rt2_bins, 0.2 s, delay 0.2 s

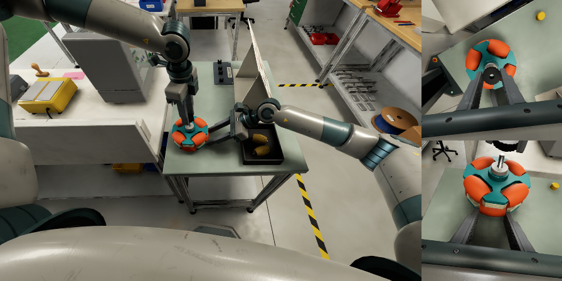R 518 73 25, -8 76 -64, 100 10 0, 55. L 513 152 140, 0 0 -100, 99 -16 0, 38. Base. Head 8 56. Camera 126 11 590, 55 8 -83, 15 -99 0

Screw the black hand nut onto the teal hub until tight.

0 128 128 128 128 128 128 165 128 129 124 128 128 128 198 128 128 128 128 128
